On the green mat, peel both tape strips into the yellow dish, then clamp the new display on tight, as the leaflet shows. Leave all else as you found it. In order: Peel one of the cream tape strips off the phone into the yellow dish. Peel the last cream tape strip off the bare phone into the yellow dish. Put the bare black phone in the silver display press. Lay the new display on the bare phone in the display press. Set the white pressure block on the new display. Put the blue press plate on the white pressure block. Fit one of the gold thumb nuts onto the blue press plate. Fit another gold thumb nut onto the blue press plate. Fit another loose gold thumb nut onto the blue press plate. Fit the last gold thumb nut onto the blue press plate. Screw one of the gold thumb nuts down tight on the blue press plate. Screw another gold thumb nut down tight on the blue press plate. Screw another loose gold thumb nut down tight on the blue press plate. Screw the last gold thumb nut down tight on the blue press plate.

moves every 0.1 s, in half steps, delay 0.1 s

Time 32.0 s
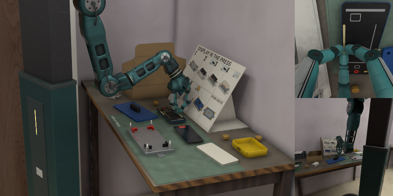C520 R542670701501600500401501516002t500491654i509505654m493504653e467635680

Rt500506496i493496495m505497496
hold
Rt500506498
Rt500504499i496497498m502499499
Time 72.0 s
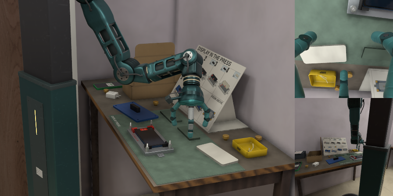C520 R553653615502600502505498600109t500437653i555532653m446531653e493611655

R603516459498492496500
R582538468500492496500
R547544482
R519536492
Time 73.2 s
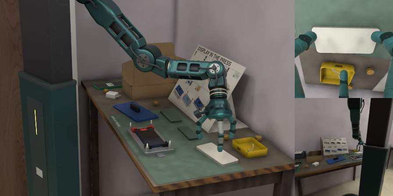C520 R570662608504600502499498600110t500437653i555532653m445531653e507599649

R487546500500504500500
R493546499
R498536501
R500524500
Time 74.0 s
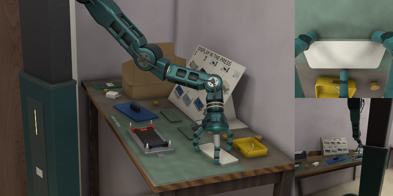C520 R569674608504600502501498600110t500437653i556532652m445531653e508597649

hold
Rm519489500
hold
Rm518490500
Ri499499501m518490499
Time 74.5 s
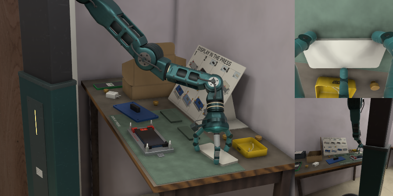C520 R569674608504600502501498600105t500436652i556532652m454527653e509597649

R496510502499502498500t500501500m519489498
Ri498499501
Rt500502500i497498501
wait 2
R497508504
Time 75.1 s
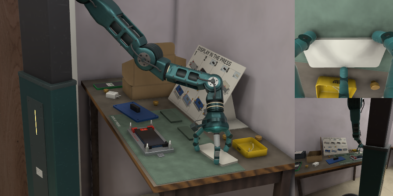C520 R569674608504600503501497600104t500436652i556532652m455526654e509597649

R497506504
hold
R498504501
R498502501
R498500501
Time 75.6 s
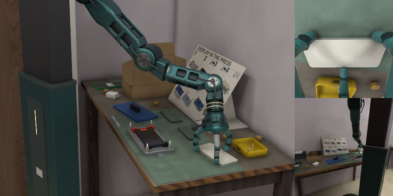C520 R569673608504600503501497600104t500436652i556532652m455526654e508598649

R498498501
R498496501m516491498
R498494501t500502500i495499500m511494498
R499490503i495499500
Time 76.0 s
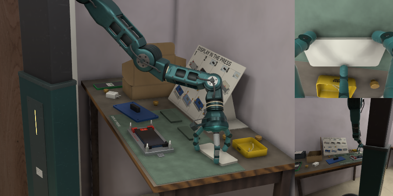C520 R568673608505600502502498600100t500436652i556532653m460523654e507599649

R501482502i495499500m511494498
R500478500i496499500
R500482500
hold
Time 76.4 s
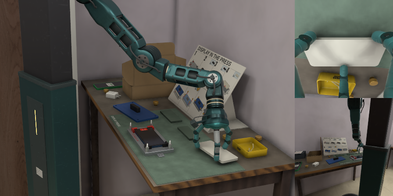C520 R569669608504600502502498600100t500436652i556532652m460523654e506600650

R500498500
hold
R500496500
R496484502
R488470504
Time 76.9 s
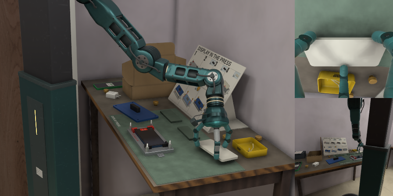C520 R569668608504600502502498600100t500436652i556532652m460523654e506600650

R470458511498504501500
R449456523499506503500
R426466532501506502500
R413478537501506502500
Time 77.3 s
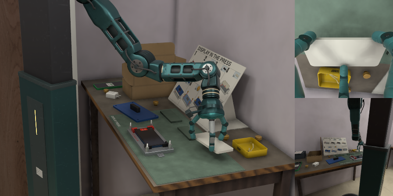C520 R563661610504600501504499600100t500436652i556532652m459523654e500606653

R408486540501506502500
R408488540499506503500
R408490540500506504500
R410488539502506504500
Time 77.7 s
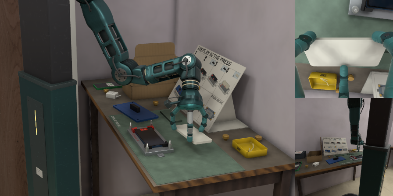C520 R544657618504600501509499600100t500436652i556532652m460523654e485616659

R410486539501506502500
R410486539499506503500
R408488540500506504500
R411494538500506504500
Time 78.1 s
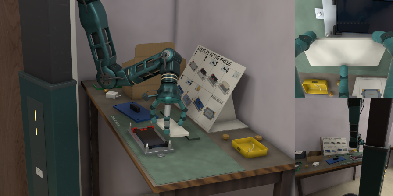C520 R525654626503600500513500599100t500436652i556532652m459523654e470622666

R425510533501506502500
R442526524501506502500
R466532513
R487528505499502503500
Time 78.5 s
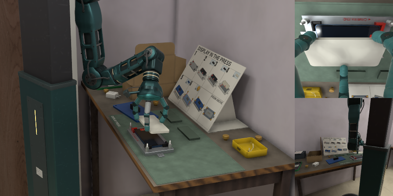C520 R509656633502600500517500598100t500436652i556532652m459523654e455624671

R496516502
hold
hold
hold
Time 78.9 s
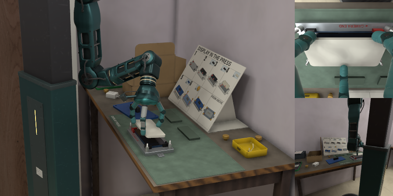C520 R508659633500600500518500598100t500436652i556532652m459523654e452624673

R500514500504500491500
R502526499507500483500
R497526499506500486500
R500518500
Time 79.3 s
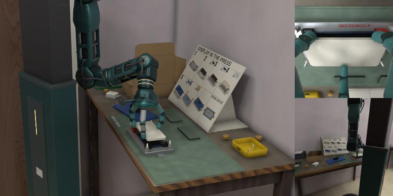C520 R508663633508600503518495598100t500436652i556532652m460523654e448624674

R500514500
R500514500
R500512500
R500512500
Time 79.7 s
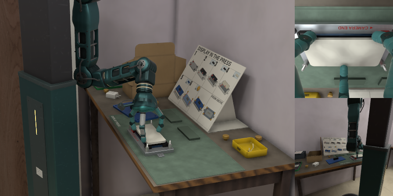C520 R508666633509600503518495598100t500436652i556532652m460523654e447624675

R500508500499500498500
hold
hold
R500500500i497498500m508495499
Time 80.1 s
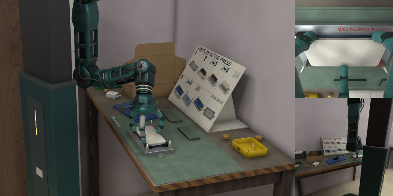C520 R508667633509600503518495598100t500436652i556532652m459523654e447624675

R500498500t500501500i499499500m503498500
Rt500499500i501500500m499500500
R500496500t500498500i501501500m499501500
R500490500t500497500i502501500m498501500
R500486500t500497500i503502500m497502500
R500482500t500495500i506503500m491505499
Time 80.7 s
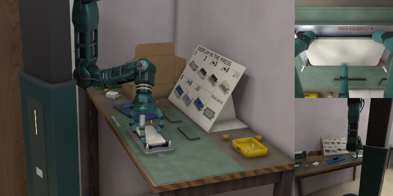C520 R508666633510600503518495598103t500434652i557533652m458524654e447624675

R500478500t500499500i504502500m487507499
Rt500502500i501500500m488507499
Ri498499500
Ri496498500
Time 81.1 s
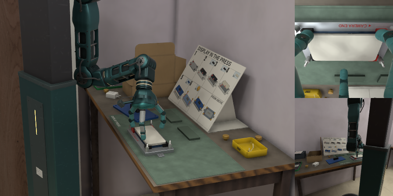C520 R508663633510599503518495598117t500433652i561535652m446531653e448624674

Rt500501500i496498500
R501496502t500504500m502499499
R501482506499492503500t500510500i494497500m507496499
R502468517499482503500t500511500i490494500m510494500
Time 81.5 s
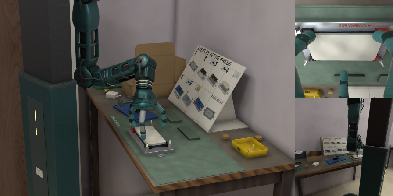C520 R508661634509600503516496599109t500438652i556532652m446531652e448624674

R505464547497464504500t500508500i489494500m511494500
R506470580497448504500t500505500i489494500m511494500
R507484603498438501500t500504500i489494500m510494500
R505498613502434499500t500505500i489494500m510494500
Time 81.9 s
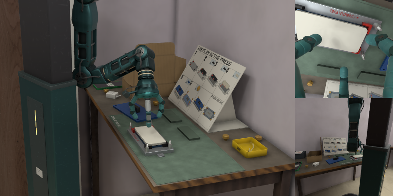C520 R509655648506600503483498598083t500447652i543525652m459524652e443624674

R501504617504432498500t500507500i490494500m510494500
R498504616506430494500t500511500i490494500m510494500
R493500615508432494500t500512500i490494500m510494500
R486494616508436494500t500512500i490494500m509495500
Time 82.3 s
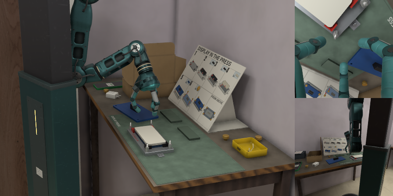C520 R509656672506600508438497579057t500459652i531518652m471517652e435623670

R479488615504444495500t500512500i496498500m504498500
R471482612503454496500t500511500i496498500m503498500
R465476609497464499500t500503499i495497498m506497498
R460478605494474501500t500512495i481489492m519489492
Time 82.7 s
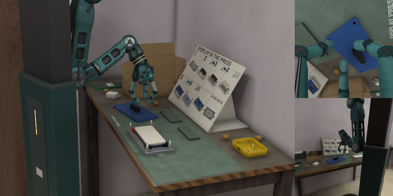C520 R504653693505599510417499555041t500471652i525515652m476514652e436622664

R463500592491484505500t500502500i499499500m502499500
R467522574489490508500t500510498i492495497m508495497
R479532542490496507500t500496503i509505504m490506504
R491528516494498506500
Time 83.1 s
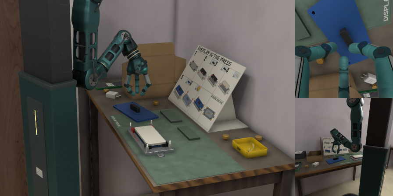C520 R497654710502600502411501545021t500479650i516509649m486508649e446624666

R496518502i507504503
R500506500
hold
hold
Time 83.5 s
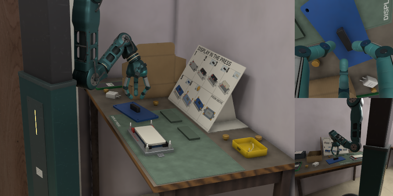C520 R496657711500600500411500545036t500473653i523513652m477513652e447624667

hold
hold
R500522500500504500500
R500544500
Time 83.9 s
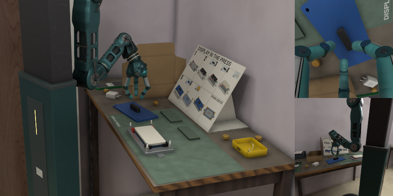C520 R496657711500600500411500545036t500473653i523513652m477513652e447624667

R500546500499502498500
R500534500
R500526500
R500524500
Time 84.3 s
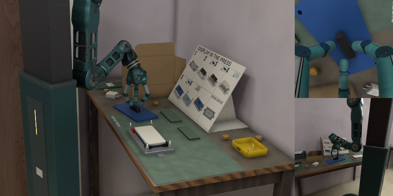C520 R496666711501600500412501547037t500473653i523513652m477513652e446624665

R500522500
R500520500
R500514500
hold
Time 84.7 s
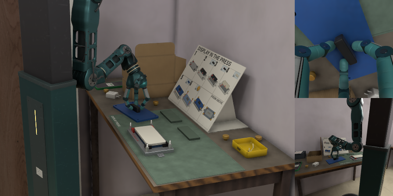C520 R496670711501600500412500547037t500473653i523513652m477513652e445624664

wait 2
Ri491495501
Ri487493498
Ri486492497
Ri484491493
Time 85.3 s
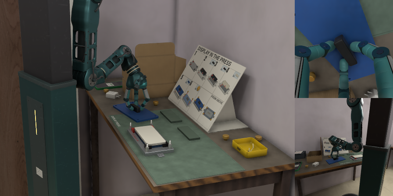C520 R496671711500600500412500547032t500473653i516510653m477513652e445624664

Ri483490491
Ri482490489
Rt500501500m502499500
hold
Rt500502499i484491490
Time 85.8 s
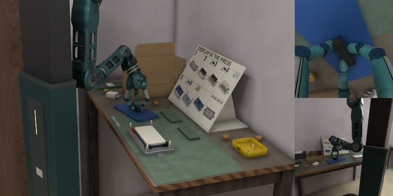C520 R496671711501600500412501547031t500472653i514508652m476514653e445624664

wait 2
R501490502
R501482502
R500484500
hold
R499492498
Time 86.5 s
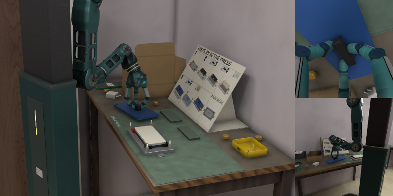C520 R496669711501600500412501547031t500472653i514508652m476514653e445624664

hold
hold
hold
R500488500e501490502
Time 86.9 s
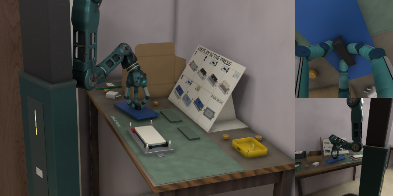C520 R496668711501600500412501547031t500472653i514508652m476514653e445624665

R500472500e501474502
R500458500e501460502
R500460500e501460502
R500472500e500472500
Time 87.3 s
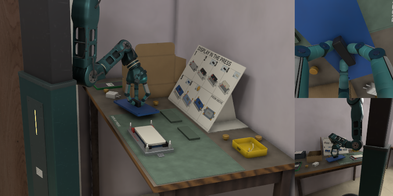C520 R496663711501600500412501547031t500472653i514508652m476514653e446619665

hold
hold
hold
hold
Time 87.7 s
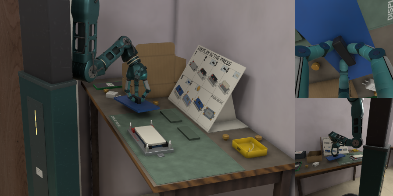C520 R496660711501600500412501547031t500472653i514508652m476514653e446616665

R503482485500504500500
R510472468500510500500
R518468441500512500500
R525470419500514500500
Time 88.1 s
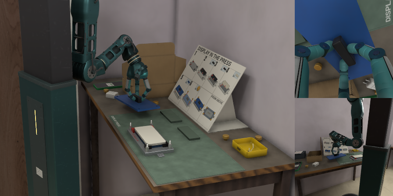C520 R497658708501600500413501550031t500472653i514508652m476514653e445615664

R527472405500514500500
R528474399500514500500
R526476398500512500500
R525476397499512498500
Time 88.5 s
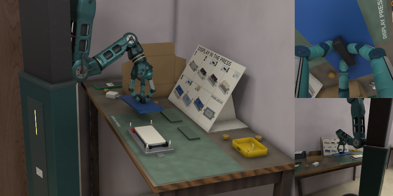C520 R503652687500600501419499559031t500472653i514508652m476514653e435614664

R522476396497510499500
R519476395497508499500
R516476394497506499500
R514478393497504499500
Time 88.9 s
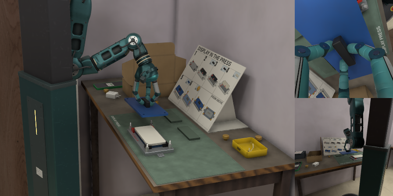C520 R508648665500600501424499564031t500472653i514508652m476514653e434614673

R514480393
R512484394
R510500404
R505516420
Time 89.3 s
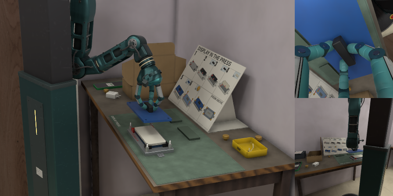C520 R510645643500600501424499565031t500472653i514508652m476514653e443616677

R503526451
R500524479
R501514497
hold
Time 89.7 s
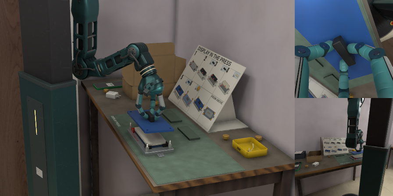C520 R511651634500600500424499565031t500472653i514508652m476514653e444616677

hold
hold
R500516500504500500500
R500532500508498498500
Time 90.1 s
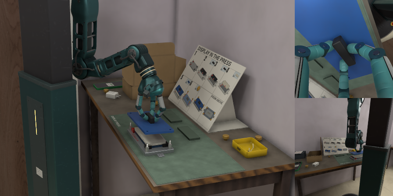C520 R511651634500600500424500565031t500472653i514508652m476514653e444616677

R497534499508498498500
R500526500
R500520500
R500514500
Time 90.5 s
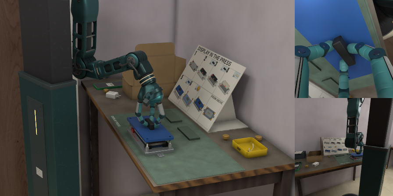C520 R511658634501600505424497565031t500472653i514508652m476514653e443616678

R500510500
R500510500
R500510500
R498508501
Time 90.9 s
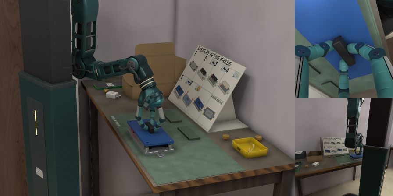C520 R511662634501600505424497565031t500472653i514508652m476514653e443616678

R498504501
hold
hold
R500500500i488493493
R500498500t500501500i496498498m501500500
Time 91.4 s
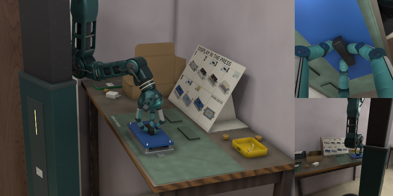C520 R511663634501600505424498565031t500472652i514508652m476514653e442616679

Rt500499500i501500500m499500500
R500496500t500498500m499501500
Rt500497500i501501500m498501500
Rt500497500m497502500
Rt500496500i503502499m496502500
